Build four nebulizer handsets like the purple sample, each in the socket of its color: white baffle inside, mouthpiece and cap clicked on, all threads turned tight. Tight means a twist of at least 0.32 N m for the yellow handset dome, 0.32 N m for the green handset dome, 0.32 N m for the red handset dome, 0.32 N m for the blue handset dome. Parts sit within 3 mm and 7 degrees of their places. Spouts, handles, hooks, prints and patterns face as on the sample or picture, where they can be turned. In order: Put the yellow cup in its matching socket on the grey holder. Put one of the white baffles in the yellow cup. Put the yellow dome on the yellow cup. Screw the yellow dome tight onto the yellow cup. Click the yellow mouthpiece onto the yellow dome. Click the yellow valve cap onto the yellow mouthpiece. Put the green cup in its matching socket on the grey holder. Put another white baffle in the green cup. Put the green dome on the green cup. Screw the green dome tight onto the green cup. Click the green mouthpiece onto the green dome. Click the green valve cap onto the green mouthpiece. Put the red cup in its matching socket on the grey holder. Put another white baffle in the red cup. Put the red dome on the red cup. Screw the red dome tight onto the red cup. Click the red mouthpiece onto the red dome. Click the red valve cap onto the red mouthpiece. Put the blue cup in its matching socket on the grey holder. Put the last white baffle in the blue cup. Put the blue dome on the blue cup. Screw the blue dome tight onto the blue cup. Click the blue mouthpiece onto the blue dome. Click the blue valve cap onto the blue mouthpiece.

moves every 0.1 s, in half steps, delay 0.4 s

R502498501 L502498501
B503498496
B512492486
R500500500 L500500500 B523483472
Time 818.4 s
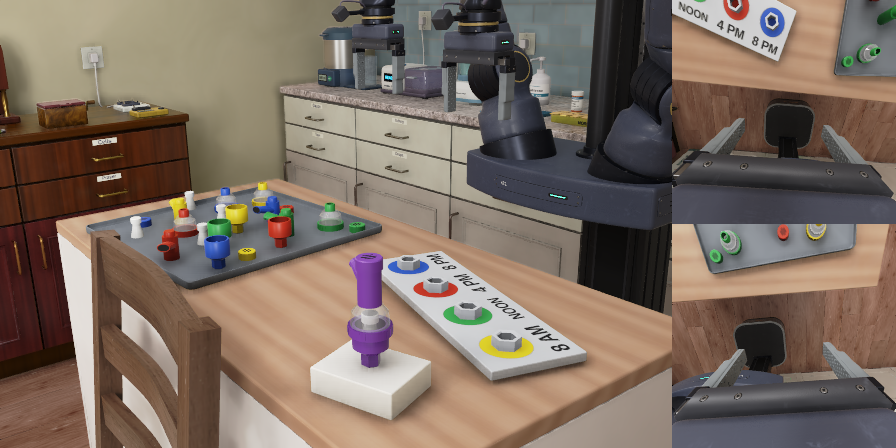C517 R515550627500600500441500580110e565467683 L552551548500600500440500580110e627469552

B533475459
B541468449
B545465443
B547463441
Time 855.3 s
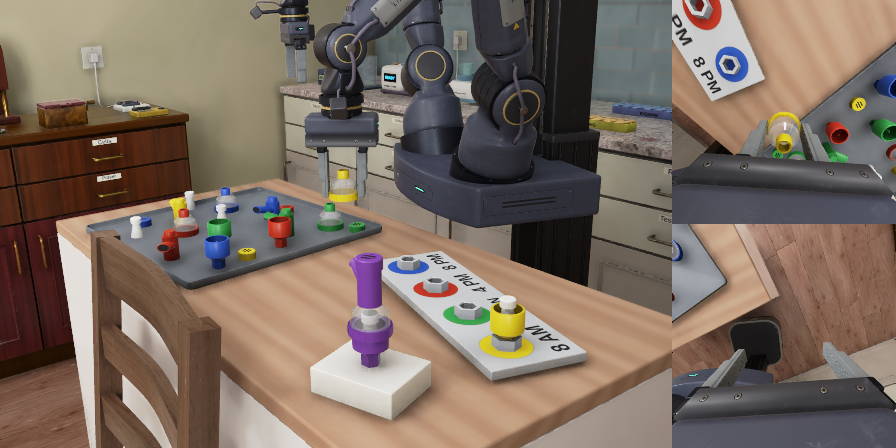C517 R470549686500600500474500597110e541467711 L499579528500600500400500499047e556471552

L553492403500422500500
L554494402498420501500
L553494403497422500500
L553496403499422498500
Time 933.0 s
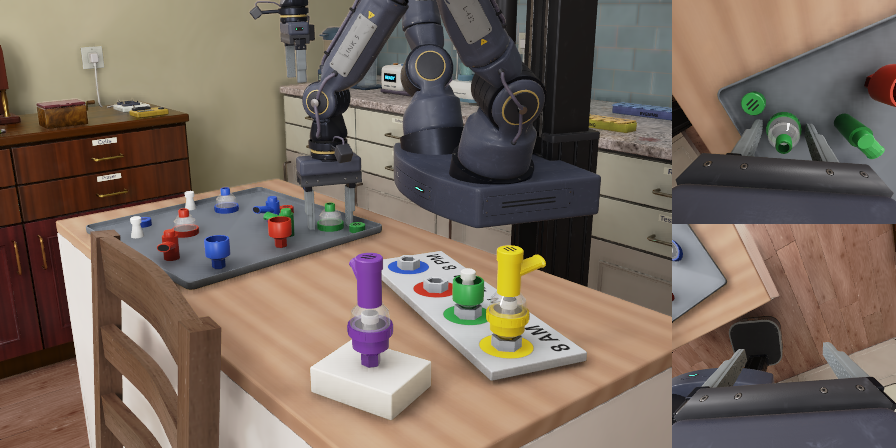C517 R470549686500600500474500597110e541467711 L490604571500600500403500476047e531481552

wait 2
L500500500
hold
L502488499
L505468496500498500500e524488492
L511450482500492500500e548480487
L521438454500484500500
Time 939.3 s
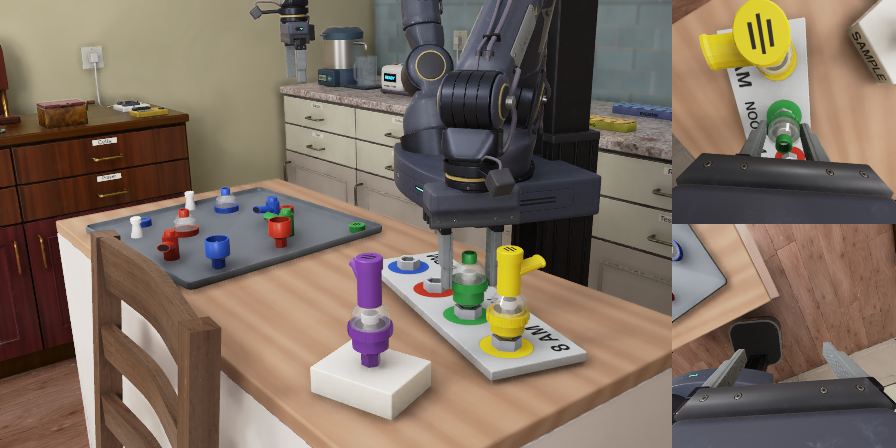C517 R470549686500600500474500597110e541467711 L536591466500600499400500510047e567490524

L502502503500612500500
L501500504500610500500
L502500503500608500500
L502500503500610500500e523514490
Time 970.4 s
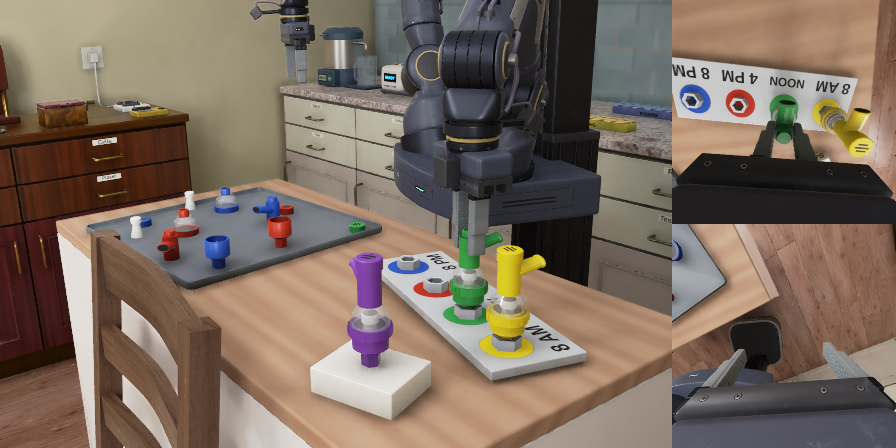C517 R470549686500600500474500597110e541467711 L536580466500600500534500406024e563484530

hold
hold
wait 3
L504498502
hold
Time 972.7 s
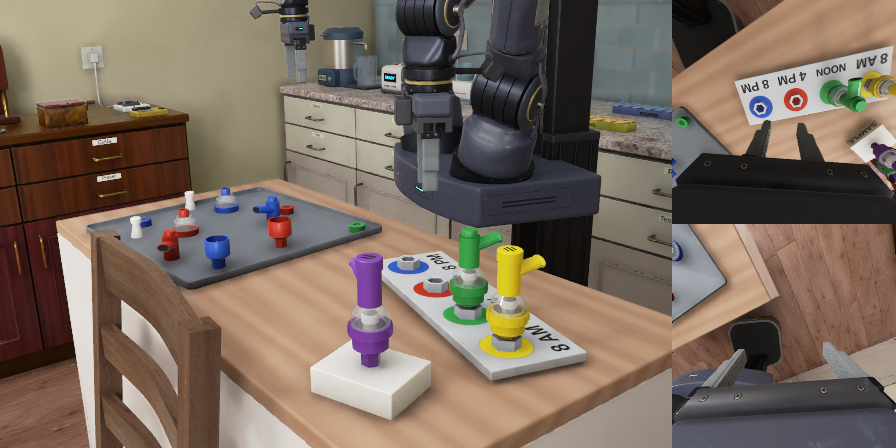C517 R470549686500600500474500597110e541467711 L524567501500600500496500400036e573470550

L468528598502538499500
L468532598500538500500
L468532598501536502500e478508487
L468536601501538502500e467510479
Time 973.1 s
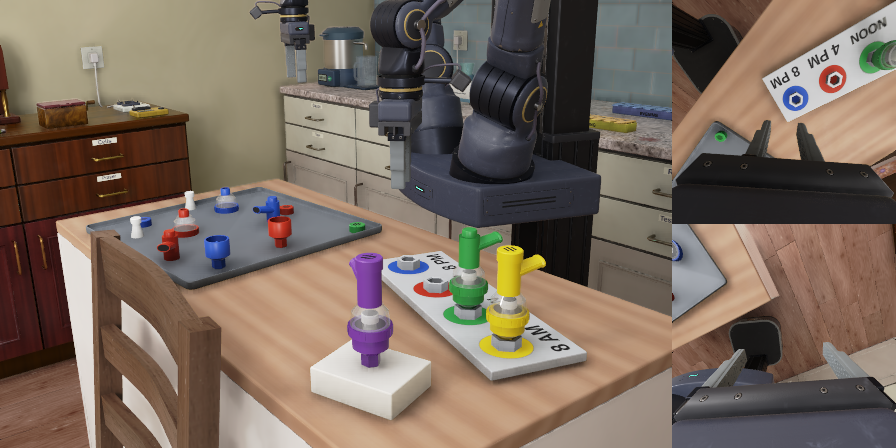C517 R470549686500600500474500597110e541467711 L517573523500600500468500405036e574469552

L470540597500538500500
L471542591500536500500
L475548581501532502500
L481548564501526502500
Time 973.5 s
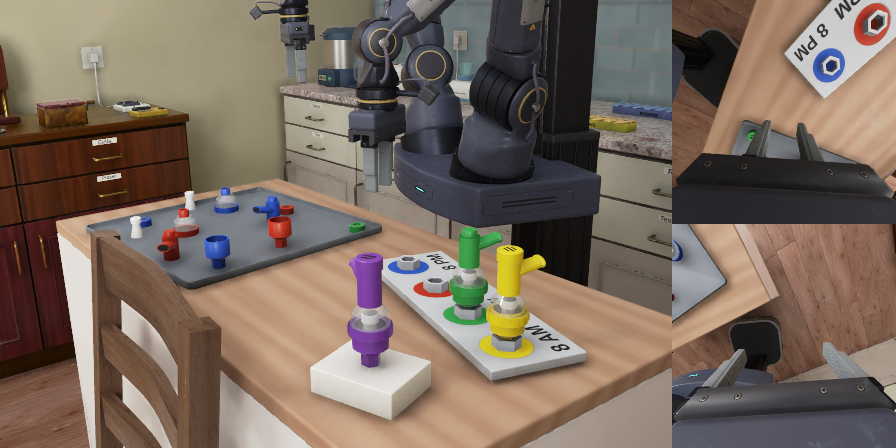C517 R470549686500600500474500597110e541467711 L509580545500600500442500418036e568470550

L488544541500518500500
L494534519500510500500
L500518507
hold
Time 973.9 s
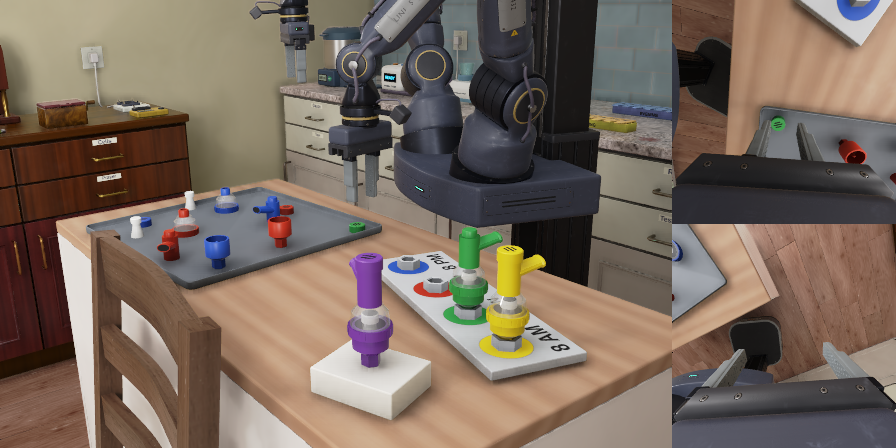C517 R470549686500600500474500597110e541467711 L504591563500600500424500435036e554474546

hold
hold
hold
hold
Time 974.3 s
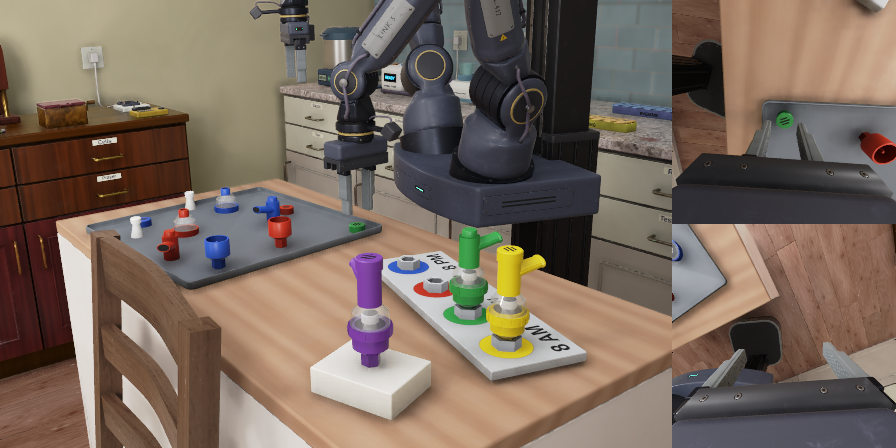C517 R470549686500600500474500597110e541467711 L503596565500600500421500438036e548476546

L503500498
L502500496
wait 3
L501520502
L500538503
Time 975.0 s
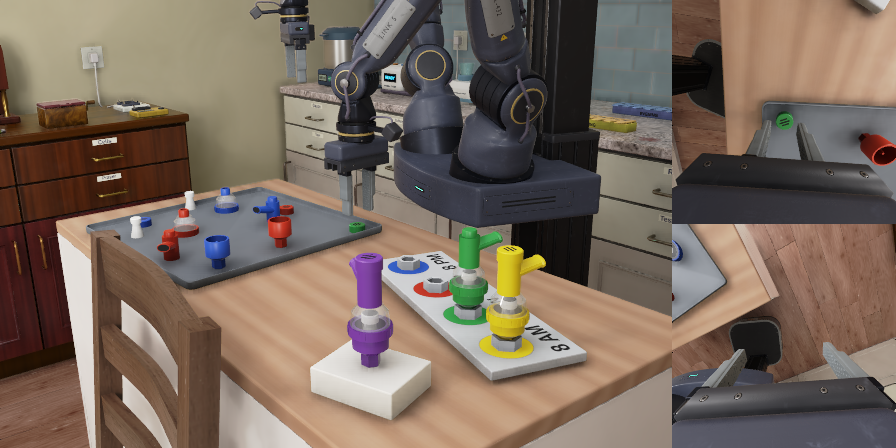C517 R470549686500600500474500597110e541467711 L503596565500600500421500438036e548476546

L500538503
L500530503
L503516500
hold
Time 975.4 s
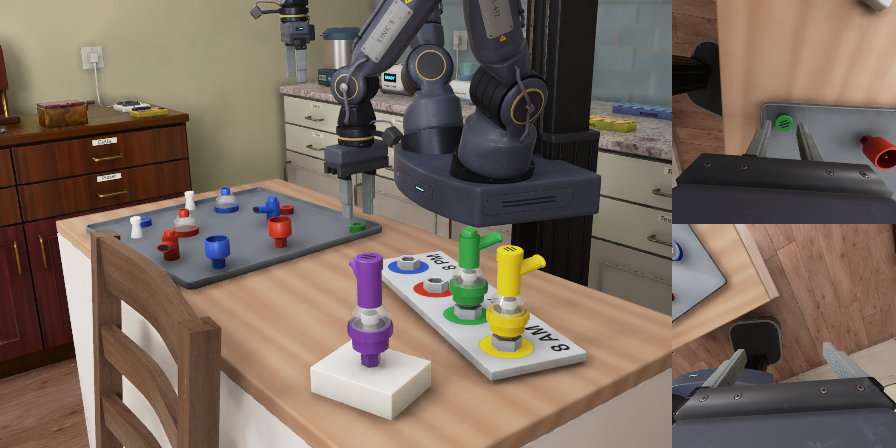C517 R470549686500600500474500597110e541467711 L503600565500600500421500438036e544478545

hold
hold
L501498502501500502485
hold
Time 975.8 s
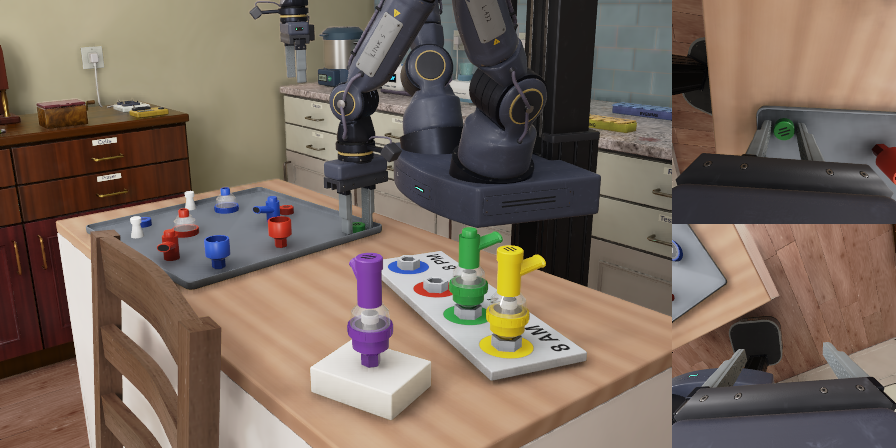C517 R470549686500600500474500597110e541467711 L502604565500600500421500438036e540480545

hold
hold
hold
hold
hold
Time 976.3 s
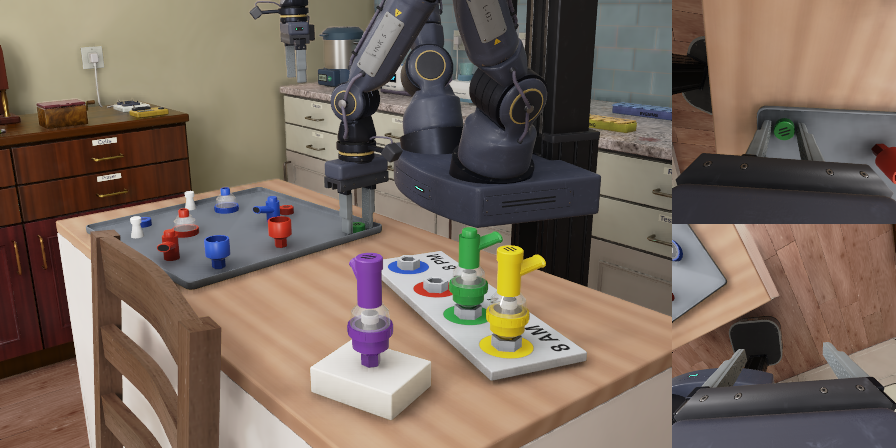C517 R470549686500600500474500597110e541467711 L502604565500600500421500438036e541480545

hold
L502482496500500500490
L505464486
L515450464500494500500
L523446440500490500500
L527446423500486500500
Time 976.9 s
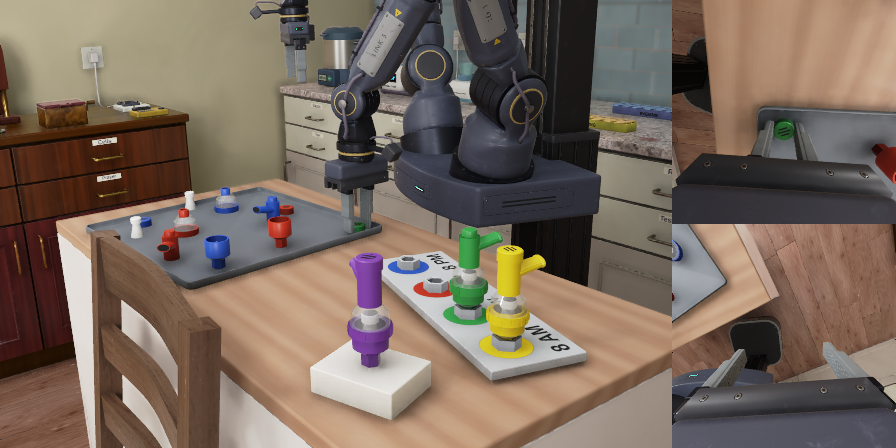C517 R470549686500600500474500597110e541467711 L503604565500600500421500438028e542479545

L531452415499482498500
L532458412499478498500
L532460412500478500500
L533460411500478500500
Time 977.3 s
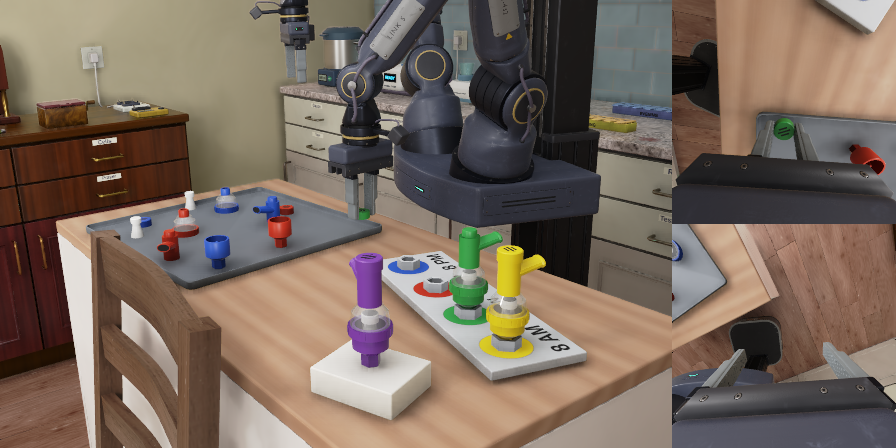C517 R470549686500600500474500597110e541467711 L506593555499600500425500434028e558474545

L535460409500476500500
L534462408499476498500
L533466411499478498500
L532466412500478500500
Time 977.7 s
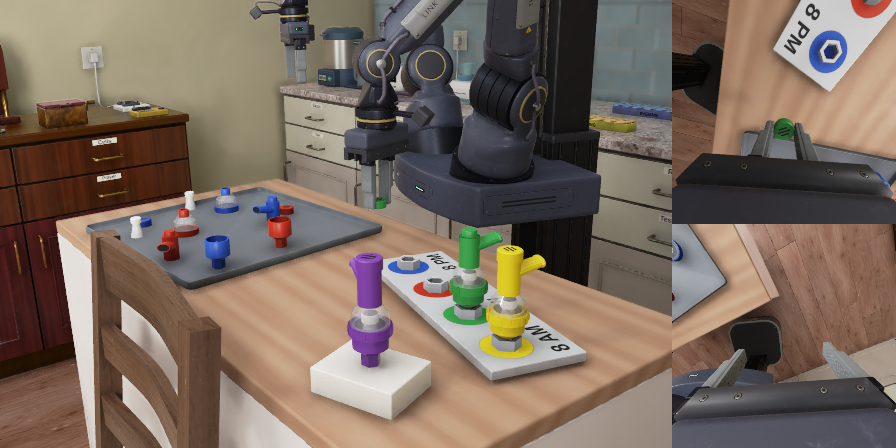C517 R470549686500600500474500597110e541467711 L512583536500600501436500423028e569471548

L532466409498476501500
L534468408497476500500
L534470408499478498500e499512478
L534472408500478500500
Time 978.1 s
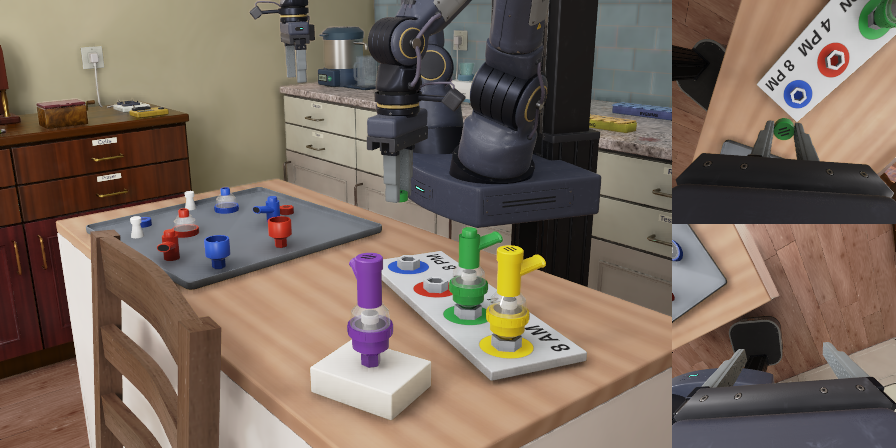C517 R470549686500600500474500597110e541467711 L519576515500600501451501413028e572470549

L535474407500476500500
L534478408498478501500
L534486408498478501500
L531498417499482498500
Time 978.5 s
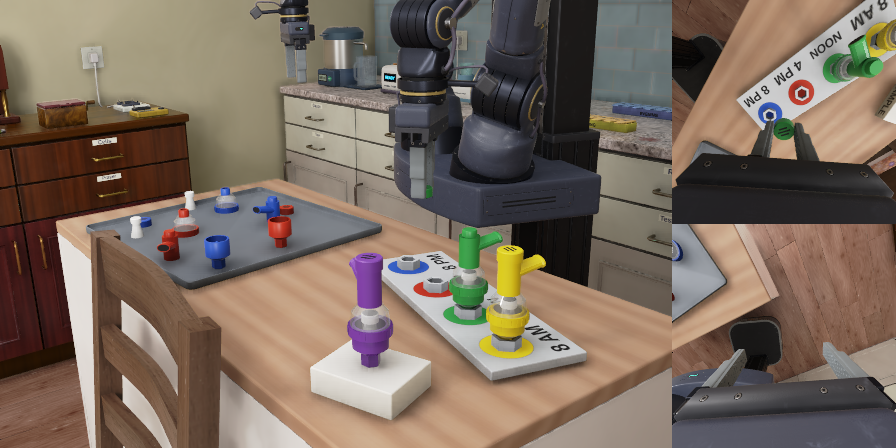C517 R470549686500600500474500597110e541467711 L526569495500600500467500405028e572473545

L526510431499484498500
L516520458498490501500
L508524481498494501500
L504514495
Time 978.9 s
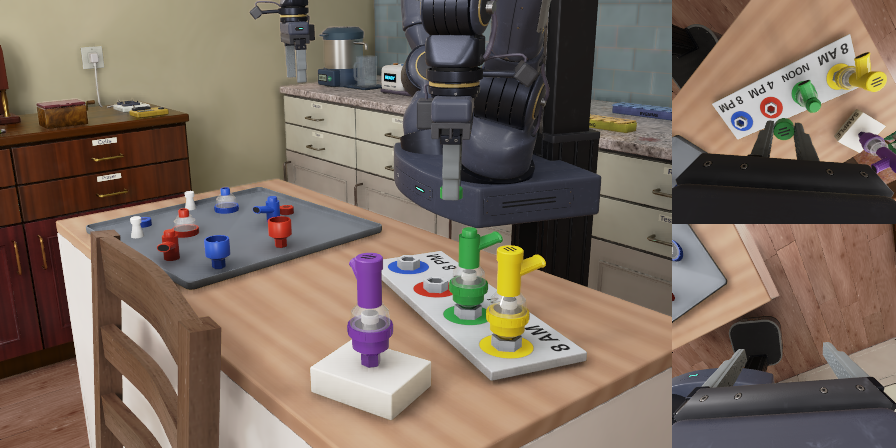C517 R470549686500600500474500597110e541467711 L534565474500600500484500401028e568478536

L503502500
hold
hold
L501498502
